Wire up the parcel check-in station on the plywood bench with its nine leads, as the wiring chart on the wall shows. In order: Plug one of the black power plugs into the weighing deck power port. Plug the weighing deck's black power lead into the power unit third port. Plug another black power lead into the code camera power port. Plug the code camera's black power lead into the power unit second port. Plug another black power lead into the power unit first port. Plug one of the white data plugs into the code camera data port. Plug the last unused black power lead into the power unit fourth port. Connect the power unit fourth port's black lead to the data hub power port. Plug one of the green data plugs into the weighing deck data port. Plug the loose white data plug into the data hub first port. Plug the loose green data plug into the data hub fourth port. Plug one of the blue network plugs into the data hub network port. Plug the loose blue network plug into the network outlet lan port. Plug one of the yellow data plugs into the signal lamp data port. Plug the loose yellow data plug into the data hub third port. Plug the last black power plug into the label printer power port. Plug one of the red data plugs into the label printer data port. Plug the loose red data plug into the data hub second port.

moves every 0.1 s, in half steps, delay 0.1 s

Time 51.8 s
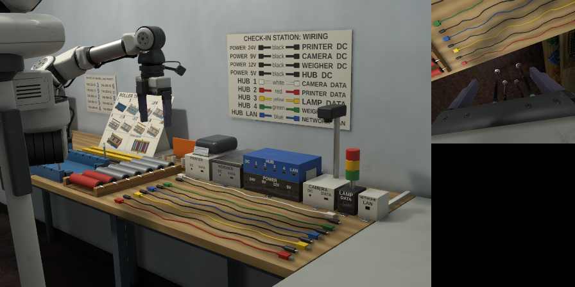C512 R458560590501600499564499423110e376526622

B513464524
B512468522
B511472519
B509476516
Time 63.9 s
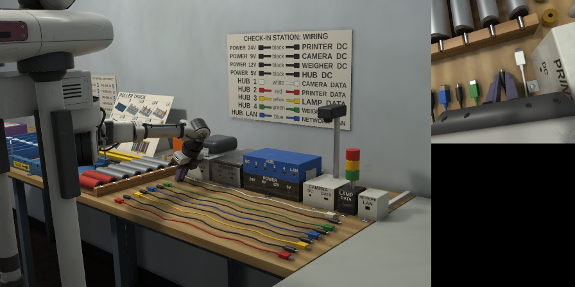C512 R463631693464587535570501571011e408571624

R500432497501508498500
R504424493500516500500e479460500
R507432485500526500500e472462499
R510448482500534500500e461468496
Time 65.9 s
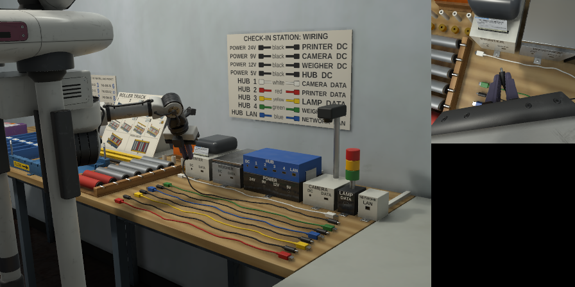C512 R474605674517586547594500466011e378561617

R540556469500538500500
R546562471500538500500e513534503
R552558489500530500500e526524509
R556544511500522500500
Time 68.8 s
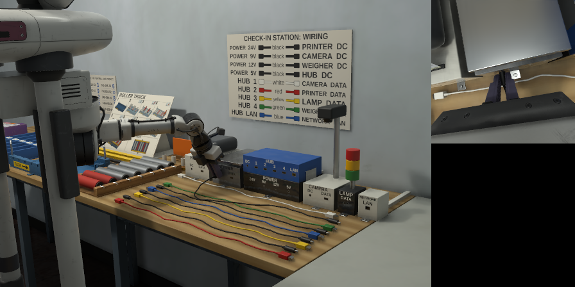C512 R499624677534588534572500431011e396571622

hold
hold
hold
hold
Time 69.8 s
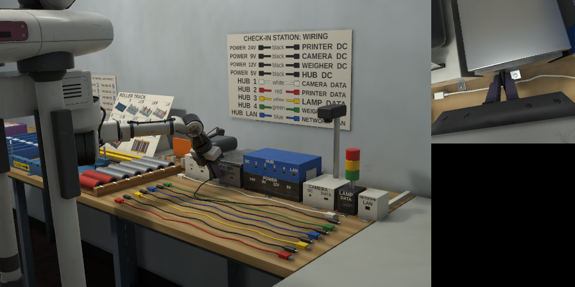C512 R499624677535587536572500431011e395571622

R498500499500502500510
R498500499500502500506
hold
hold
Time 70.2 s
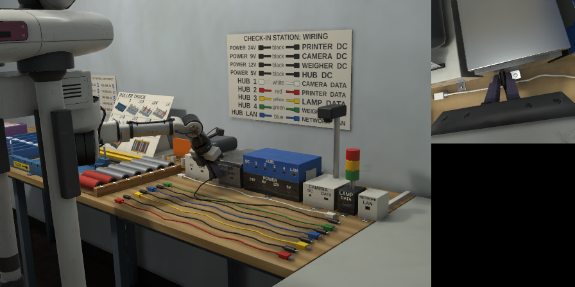C512 R499624677535586536572500430017e394572621

R498496499
R491476489
R479458482499496502500
R468454488495484503500
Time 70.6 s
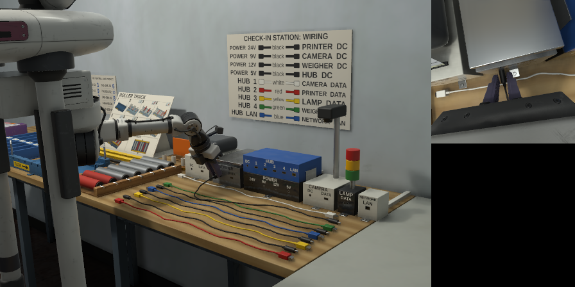C512 R498621675535586536572500430017e393571621

R466464500490472505500e496464502
R468480510488466505500
R472492518486464504500
R475500520486464504500
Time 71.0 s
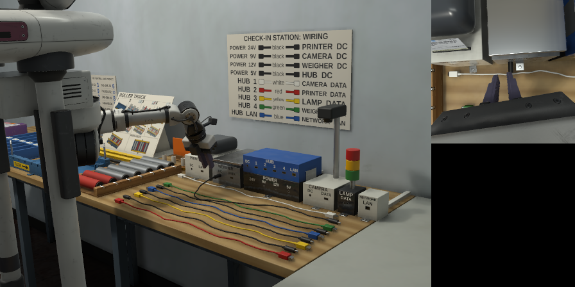C512 R491614675525590536584498446017e391565621

R476502522487462502500
R476502522487462502500
R473502522486464501500e517494504
R475502520487464500500e513490503
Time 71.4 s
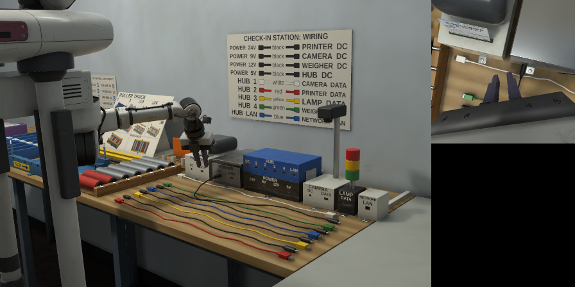C512 R486615680514594532596495471017e395564622

R475504520489462498500
R475504520487462497500
R475502520487464497500
R476502519487464497500
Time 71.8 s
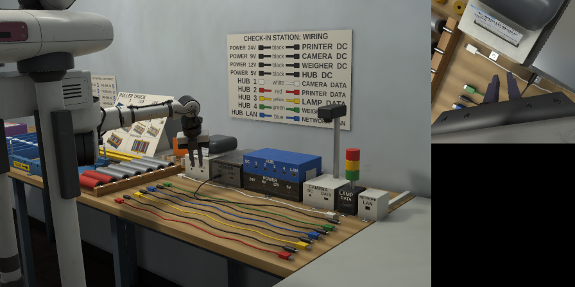C512 R481615684508596525600492499017e397564623

R476502519488464495500
R476502519490464494500
R476502519490462494500e501502498
R476504519489462491500e502496501
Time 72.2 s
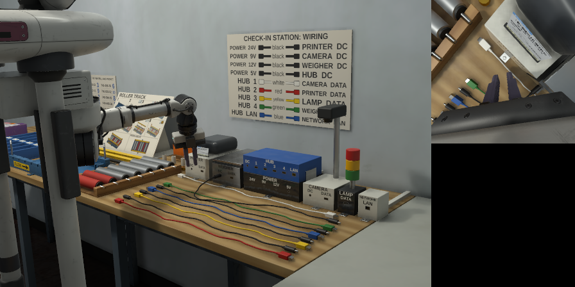C512 R475616688506598519596490526017e399565623

R476504519489464491500e498504499
R476506522491464492500e503508500
R478512523492464491500e504512501
R481522528493464489500e504512501
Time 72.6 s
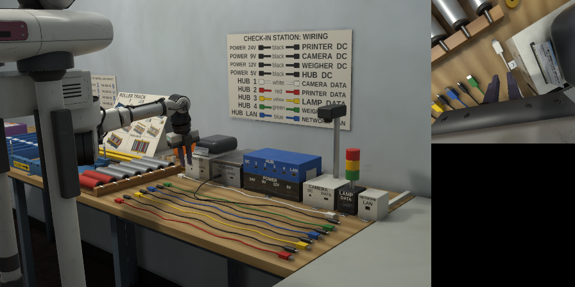C512 R470617693507599513584487552017e400565623

R485532532495466490500
R495536530497478495500
R505534525498490496500
R504524517
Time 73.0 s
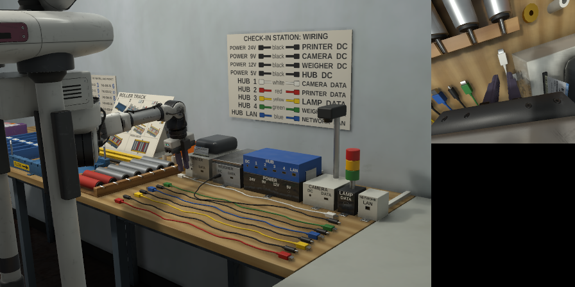C512 R468623699511599511572485568017e402569623

R502510507
hold
R500500500
hold
hold
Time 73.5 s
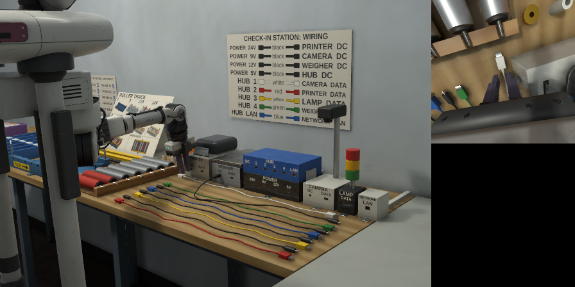C512 R469626700512599511571484569017e405570623

R500502500
R500506500
R502510501
R502512501
R502512501
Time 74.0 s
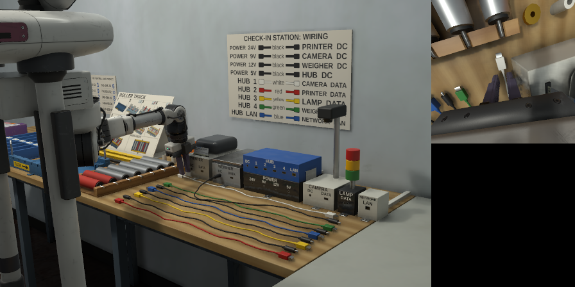C512 R469627700512599511571484569017e405571623

R502512501
R502512501
R501512498
R500512500
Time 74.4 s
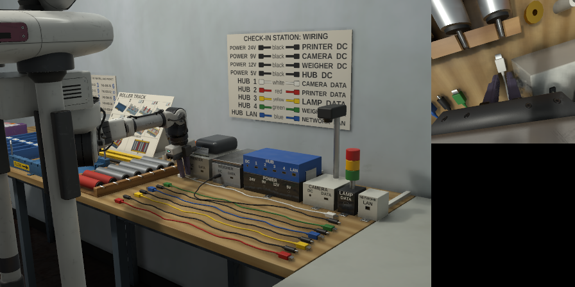C512 R469629701512599511571484569017e406572623

R500512500
R500512500
R500512500
R500500500
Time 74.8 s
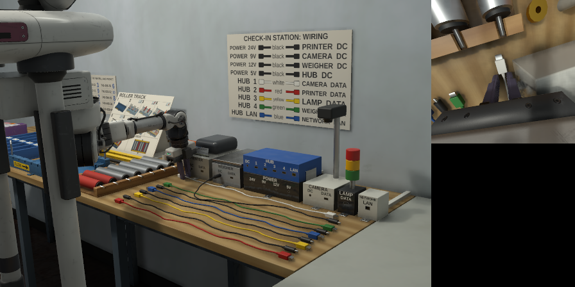C512 R469631701512599511571484569017e406573623

hold
hold
hold
hold
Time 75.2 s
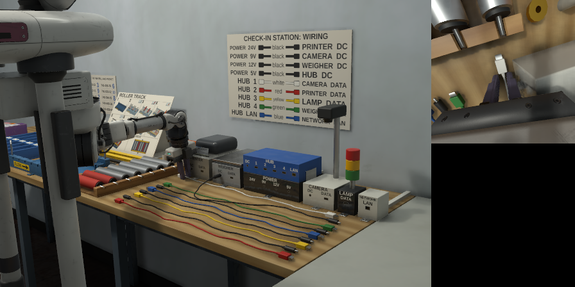C512 R469631701512599511571484569017e406573623

hold
R500500500500500500483
hold
hold
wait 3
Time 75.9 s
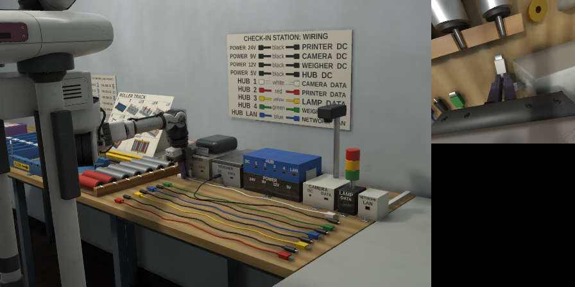C512 R469631701512599511571484569006e406573623

R495498496
R486492485502498501500
R478488473
R472492465
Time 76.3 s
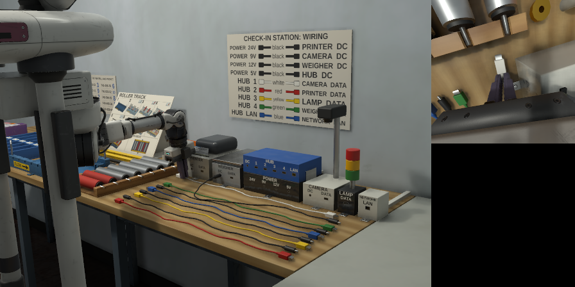C512 R468631699511599511571484569005e403574623

R472500465
R477510472
R483512480
hold
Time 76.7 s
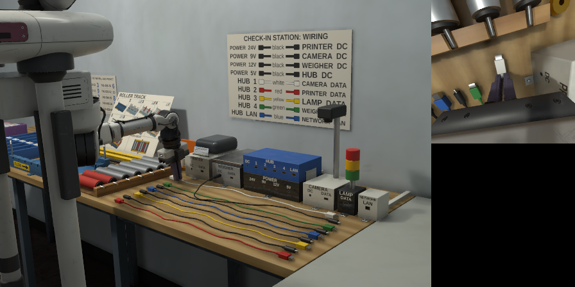C512 R462631692511599512570484569005e393576621

R497502497
hold
hold
R500500500500500500516
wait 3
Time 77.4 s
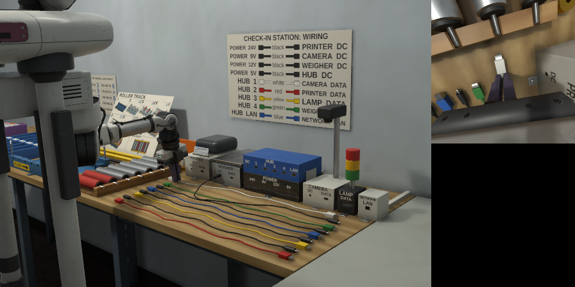C512 R461631691511599511571484569005e391576620

hold
hold
R500490500e500488503
R500468494502504504500e499476504
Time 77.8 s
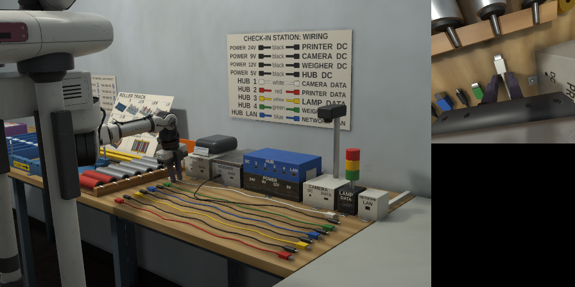C512 R461631691511599511571484569021e391576620

R503444487503508508500e493462502
R511436475507518511500
R523442464508526512500
R534460458508530512500
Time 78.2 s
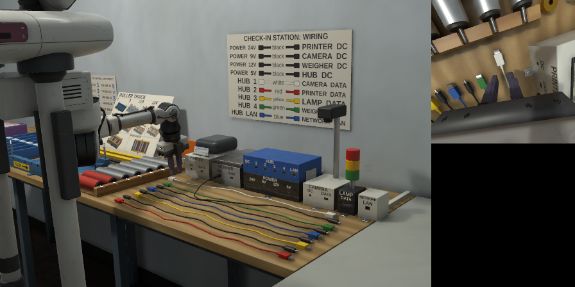C512 R462622689507599514576486564021e390570621

R540474453508534512500
R542482451509536511500e507482504
R542484451511536509500e502480501
R540484450511536509500
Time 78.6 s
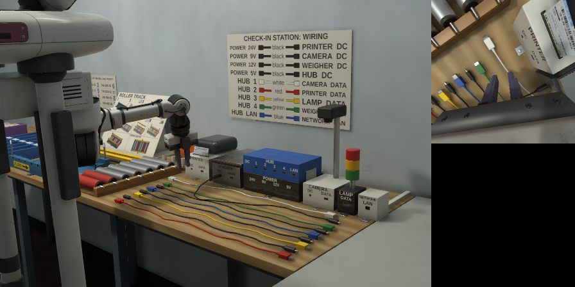C512 R469615680502598519588489546021e391565621

R541482449511534509500
R543482450512534508500
R543482450512536508500e509480502
R543484450512536505500e509482502
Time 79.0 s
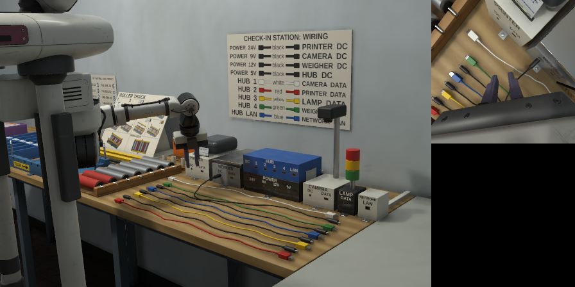C512 R479611668502596528598493518021e392562622

R544484448513536503500e509486502
R544488448511536502500e511488502
R546488450511536502500
R546490450511536502500
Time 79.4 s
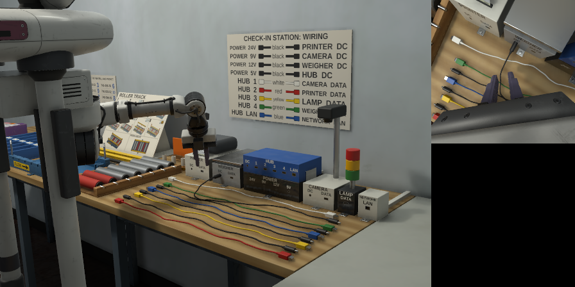C512 R488608657508593536599495491021e394558622

R547488451510538501500
R547492451508538499500
R547494451508536499500e516492503
R549496452507536498500
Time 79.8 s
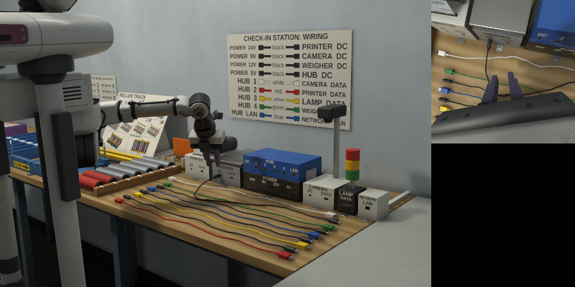C512 R498606647517590539593498464021e397558623

R549498452507538498500
R549500452504538498500
R550500454504538498500e521500503
R553502453504538498500
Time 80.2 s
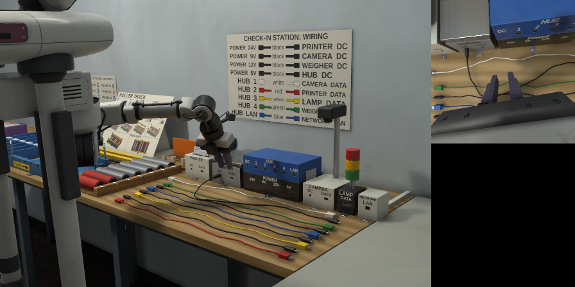C512 R507605638527588538582500443021e400558623

R552504455501538498500
R552504455501538498500
R551508456501540498500e526508504
R552510458501540498500
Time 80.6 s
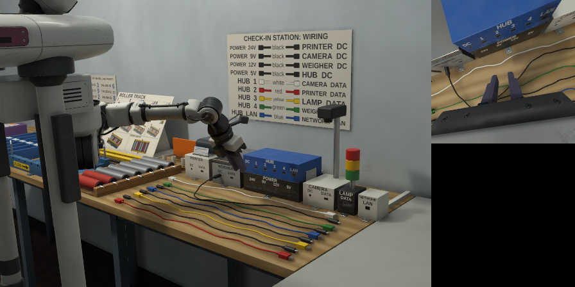C512 R519606627539587530560500420021e406559624

R552510458498538499500
R553514456498538499500
R554510459500538500500
R551510459500538500500e540506500
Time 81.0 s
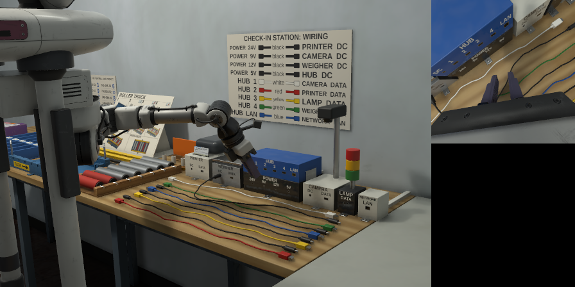C512 R530608618547587517535500406021e413562624

R551508456500538500500
R552510458500538500500
R552508458500538500500
R551510456500538500500
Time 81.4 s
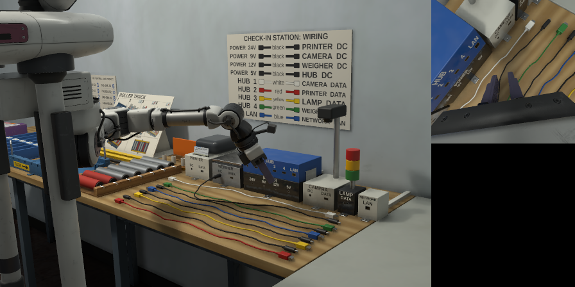C512 R541610609549587504508500400021e423564624

R549510458500538500500e549508492
R551512459500538500500
R551512459500538500500
R551510456498538499500
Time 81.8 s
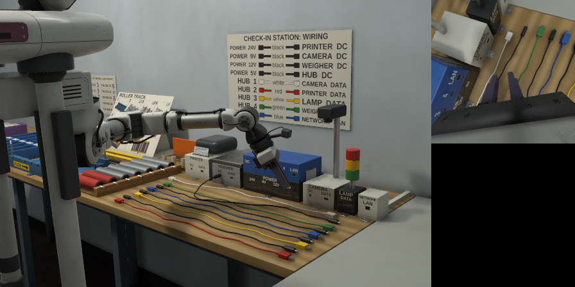C512 R552612600548587490480500402021e434566622

R549510458500538500500
R549510458500538500500
R551512456500538500500e565506474
R555518455500538500500
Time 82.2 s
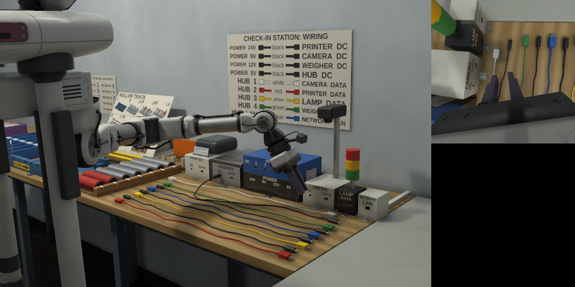C512 R561614592544587478456500410021e447571618

R557526452500534500500
R554536452500524500500
R546540458501514498500
R536536467501506498500
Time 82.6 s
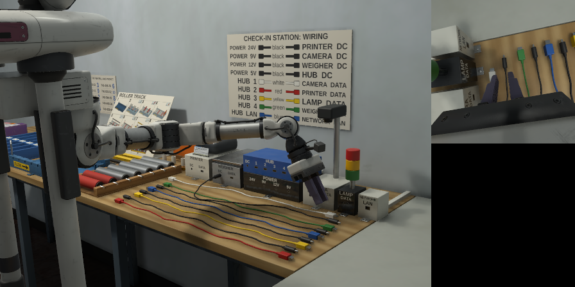C512 R572619582537587467434499425021e462574610

R525530477500502500500e525510480
R513516488e513500490
hold
hold
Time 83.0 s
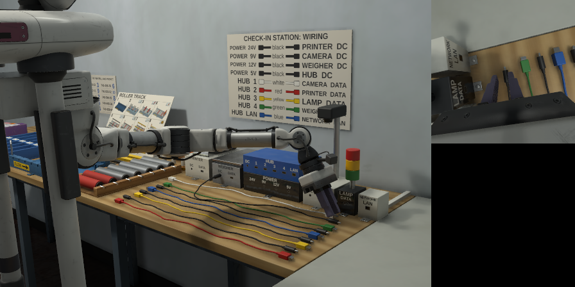C512 R580626575535587465431499428021e468576606

hold
hold
R500502500
R500504494500504500500
R499506492500506500500
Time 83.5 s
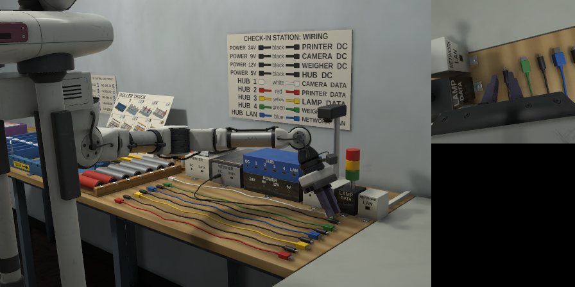C512 R580626575536587465431500428021e468576606

R501504490500506500500
R499506492500506500500
R500508494
R500510497
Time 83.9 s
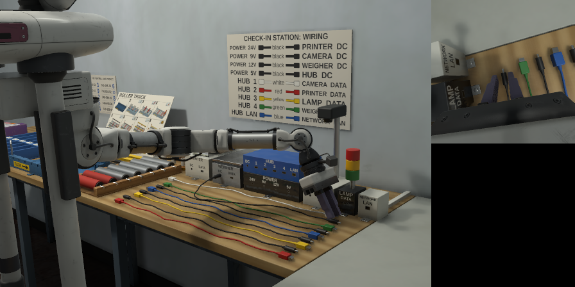C512 R580627574534587464428500430021e469577605

R501512498
R500512500
R500512500
R500512500
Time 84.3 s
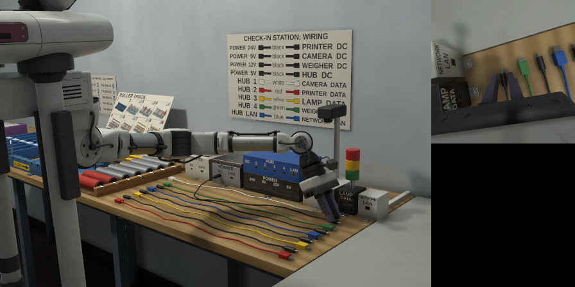C512 R580630573534587464427500431021e469578604

R500512500
R500500500
hold
hold
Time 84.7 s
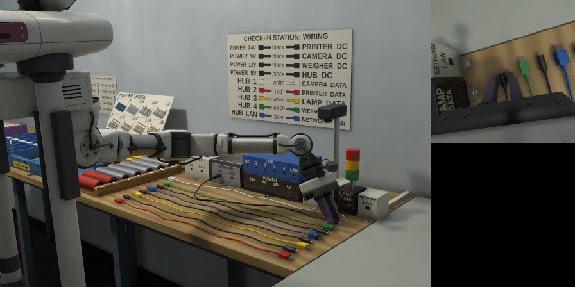C512 R579631573534587464428500431021e469579604

hold
hold
hold
R500500500500500500478
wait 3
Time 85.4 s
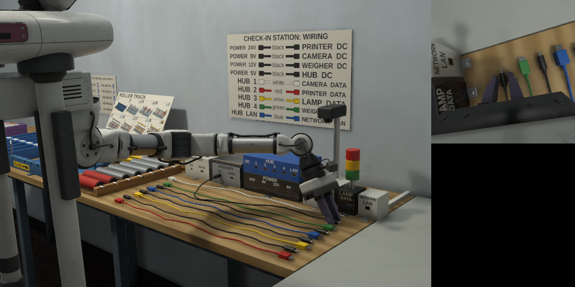C512 R579631573534587464428500431016e469579604

hold
R497484503
R492456506501498498500
R481440516500490497500
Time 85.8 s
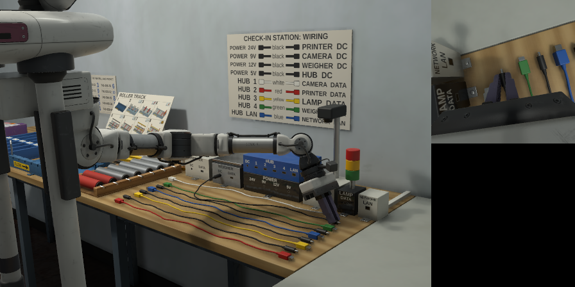C512 R579630573534587464427500431011e469578605

R466442524498476499500
R458458530498468499500e444472541
R456476530500464500500
R455490528499462502500
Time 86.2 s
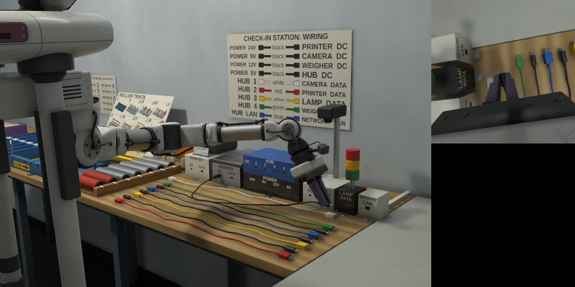C512 R573618578540586469439501421011e460573611

R455496528499462502500
R454496529500462500500
R454494529500462500500e446486523
R456496530500462500500e452482519
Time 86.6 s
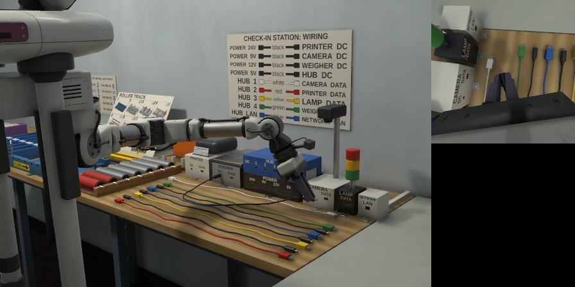C512 R564617584547586482463500407011e448571618

R457496532500462500500e454484516
R457498532500462500500e457490513
R457500535500462500500e458490512
R459502536500462500500e462490510
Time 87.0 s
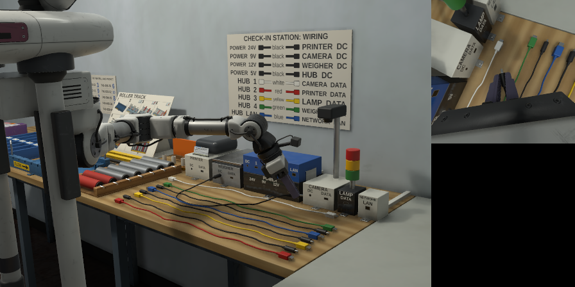C512 R556616590550586494487500401011e438568621

R460502537499462502500
R462504538499462502500
R465506541500462500500
R466510542500462500500
